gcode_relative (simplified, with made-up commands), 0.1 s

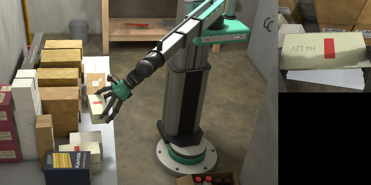R 665 -782 1085, -1 -73 -68, -100 2 -1, 126, tips 18 -81 142, 18 81 142, -18 81 142, -18 -81 142. Camera 1831 -974 1962, -79 24 -56, 26 96 4

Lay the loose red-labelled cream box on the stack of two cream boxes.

G91 G1 X13.4 Y2.8 Z3.5 A-1.5 B-0.2 C3.7 S126.1
